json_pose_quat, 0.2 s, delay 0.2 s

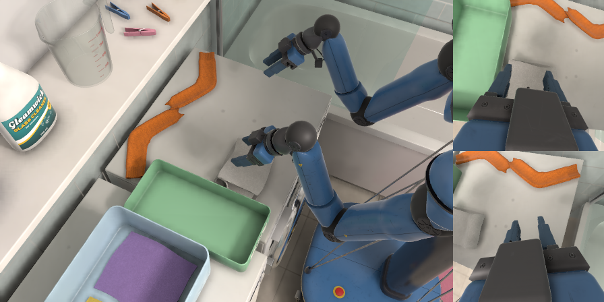R 574 -229 997, 64 26 -72, 37 -93 -1, 38. L 537 102 1000, 66 -4 -75, -5 -100 1, 66. Base. Camera 343 693 1995, 20 -49 -85, -93 -38 0
{"right": {"position": [0.574, -0.229, 0.997], "rotation": [0.072, -0.912, -0.174, -0.365], "gripper": 0.038}, "left": {"position": [0.537, 0.102, 1.000], "rotation": [0.012, 0.936, -0.023, 0.351], "gripper": 0.066}, "base": [0.000, 0.000, 0.000]}

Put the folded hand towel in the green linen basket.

{"right": {"position": [0.575, -0.295, 0.998], "rotation": [0.080, -0.906, -0.202, -0.364], "gripper": 0.044}, "left": {"position": [0.531, 0.021, 0.960], "rotation": [-0.033, 0.954, -0.033, 0.297]}}
